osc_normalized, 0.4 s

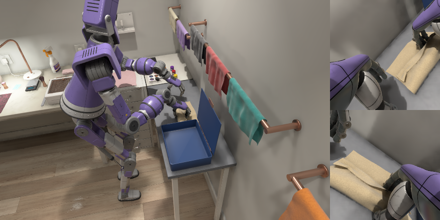R 452 -35 737, 0 0 -100, 100 1 0, 50, tips 15 16 125, 21 81 126, 4 80 125, -12 78 122. L 453 141 778, -1 0 -100, -94 34 0, 59, tips 15 -9 124, 21 -84 125, 4 -84 125, -12 -84 122. Base. Camera 232 -1137 1757, 8 75 -65, 99 -16 -6

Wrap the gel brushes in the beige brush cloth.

[-0.033, 0.001, 0.004, 0.000, 0.000, 0.000, 0.25, -0.001, 0.012, -0.005, 0.001, -0.021, -0.003, 0.003, -0.014, 0.000, 0.000, -0.019, 0.000, 0.000, 0.000, 0.000, 0.000, 0.000, 0.000, -0.24, 0.000, 0.000, 0.000, 0.000, 0.000, 0.000, 0.000, 0.000, 0.000, 0.000, 0.000, 0.000, 0.000, 0.000, 0.000]
